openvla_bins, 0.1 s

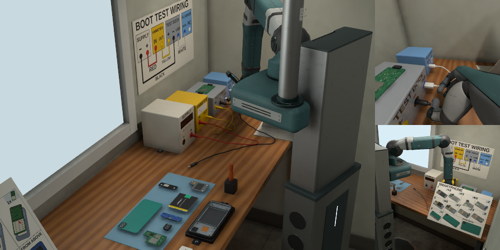R 195 -116 2172, -55 55 62, 55 -31 77, 7, tips 18 32 105, 18 64 106, 6 44 73. Base. Camera 1755, -4 -89 -45

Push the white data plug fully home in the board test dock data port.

131 127 126 128 129 128 29 128 128 128 128 128 128 128 128 128 128 128 128
